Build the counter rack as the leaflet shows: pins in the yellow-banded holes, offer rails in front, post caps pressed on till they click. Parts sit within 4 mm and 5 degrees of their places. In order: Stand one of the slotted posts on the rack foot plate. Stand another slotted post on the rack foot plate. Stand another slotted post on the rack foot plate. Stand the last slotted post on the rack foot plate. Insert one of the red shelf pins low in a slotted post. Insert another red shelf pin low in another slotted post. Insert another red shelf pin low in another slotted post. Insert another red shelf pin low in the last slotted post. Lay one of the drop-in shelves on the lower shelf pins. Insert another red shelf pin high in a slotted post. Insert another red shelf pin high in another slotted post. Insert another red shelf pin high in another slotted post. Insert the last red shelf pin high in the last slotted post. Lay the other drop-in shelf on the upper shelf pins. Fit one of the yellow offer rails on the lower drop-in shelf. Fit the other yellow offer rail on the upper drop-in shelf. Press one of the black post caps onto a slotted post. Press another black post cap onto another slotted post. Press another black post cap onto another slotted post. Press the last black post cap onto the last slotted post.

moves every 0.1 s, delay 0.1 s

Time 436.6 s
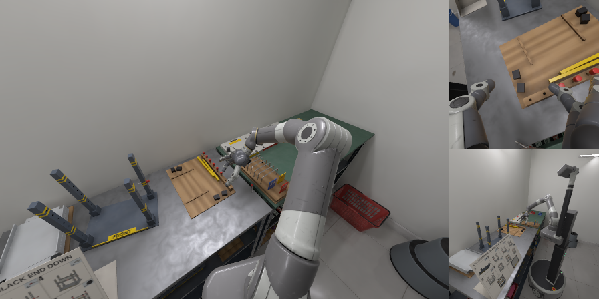C539 R499665396444578473481519596107t500429676i530624657m500559678r470624657e559559333

R524510499512479493500t500509500m500488496
R525510498511479493500t500509500m500488491
R526512498510478493500t500510500m500487483
R527513498510478493500t500510500m500488486
R527512498510478493500t500510500m500489492
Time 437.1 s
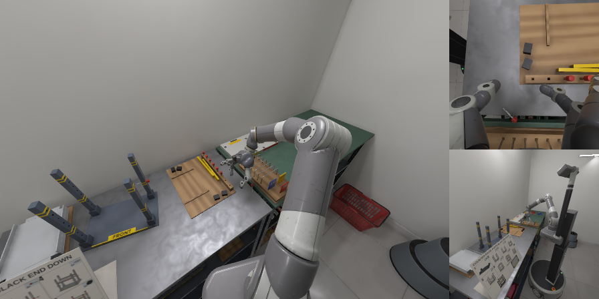C539 R513671395465590473445504583075t500441676i530624657m500539668r470624657e559557332

R526510498511479494500t500511494m500490497
R523508498511479494500t500512489m500487499
R521507498511478494500t500512485
R519505499511478494500t500513487m500495500e502491489
R518504499510479494500t500510491m500497500
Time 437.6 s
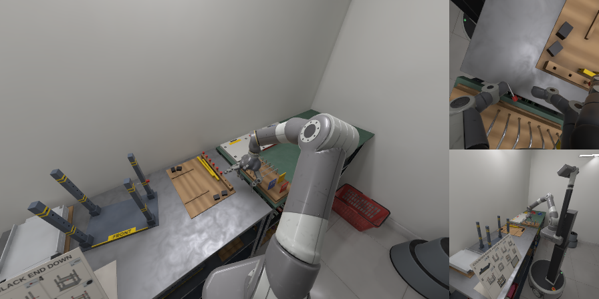C539 R527677394485597482415497553039t500459666i530624657m500522660r470624657e558553328

R518506499510479494500t500508496
R517509499510480495500t500506499
R513513499508484496500t500505501
R509516499506489497500t500507501
R504513500
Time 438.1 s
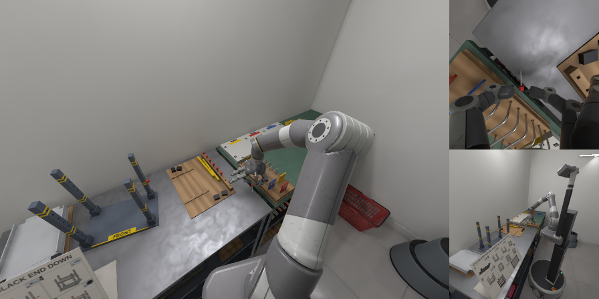C539 R537681395499600497402499518024t500471657i530624657m500519660r470624657e560550323

R501505500501499500500t500505500
Rt500500499
Rt500502499i500498502m500495499r500498502
Rt500499500i500501500m500500501r500501500
R500506499501499501500t500503499i500498502m500497498r500498501
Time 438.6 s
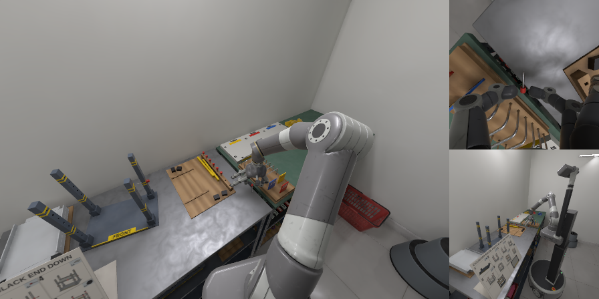C539 R538685394500600500401500513018t500476657i530624657m500518660r470624657e560550324

R501513497501498503500t500503501i500501499m500502501r500501499
R501516496500498503500
R501514498r500505496
R500512499500499501500
R499512499r500502498
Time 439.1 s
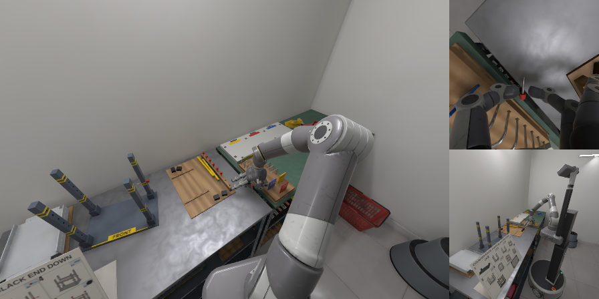C539 R538691393496600500401496511015t500479658i530623659m500518660r470623659e563553325

R501512500
R500511500
R500507500
hold
hold
